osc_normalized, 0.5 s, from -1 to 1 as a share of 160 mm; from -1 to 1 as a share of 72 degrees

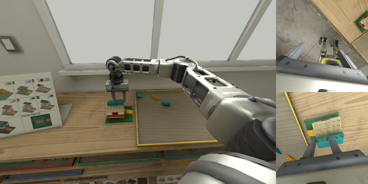R 517 -183 112, 0 1 -100, 48 88 1, 45. L 338 221 397, 0 0 -100, 0 -100 0, 110. Base. Head -33 35. Camera 114 -48 456, 69 -45 -57, -54 -84 0

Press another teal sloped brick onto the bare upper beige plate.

[0.038, -0.016, 0.054, 0.000, 0.000, 0.000, 0.18, 0.000, 0.000, 0.000, 0.000, 0.000, 0.000, -1.00, 0.000, 0.000, 0.000, 0.000, 0.000]
